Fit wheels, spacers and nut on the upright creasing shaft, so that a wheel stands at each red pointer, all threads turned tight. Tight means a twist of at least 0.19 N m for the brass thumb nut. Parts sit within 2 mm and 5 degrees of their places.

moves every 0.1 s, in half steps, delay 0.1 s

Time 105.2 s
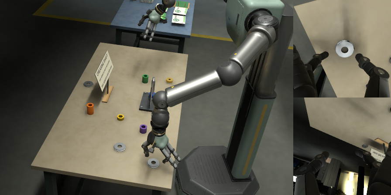C536 R512736752439579505527527408063t500458645i523602630m500540647r477602630e587675814 L531792542500600500409500541065t500542645i523398629m500459647r477398629e597686555

L503498501
L499508503
L492528503
L492538501
L496538501
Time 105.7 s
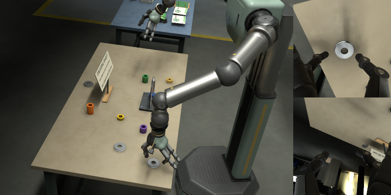C536 R512736752439579505527527408063t500458645i523602630m500540647r477602630e587675814 L530796543501600500409500541065t500542645i523398629m500459647r477398629e593689558

L501526502
hold
L504510500
hold
hold
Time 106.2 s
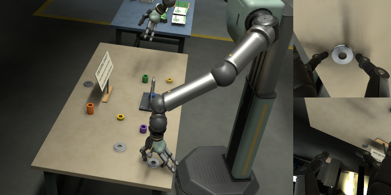C536 R512736753439579505527527407063t500458645i523602630m500540647r477602630e587675814 L529799543500600500409500540065t500542645i523398629m500459646r477398629e592691559

L504506500t500497500m500504500
L504502500t500493500m500507500
L504500500t500490500m500511500
Lt500488500m500512500
Lt500488500m500512500
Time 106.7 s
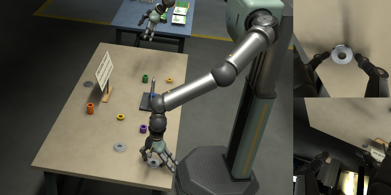C536 R511736752439579505527527408063t500458645i523602630m500540647r477602630e587675814 L529799543500600500409500541054t500537645i523398629m500465646r477398629e593690559

L504502500500500500500t500499500m500503500
L504504500t500494499i500502502m500511498r500502502
Lt500489497i500505504m500519495r500505504
Lt500486497i500508506m500522495r500508506
L504502500t500484497i500507505m500522495r500507505
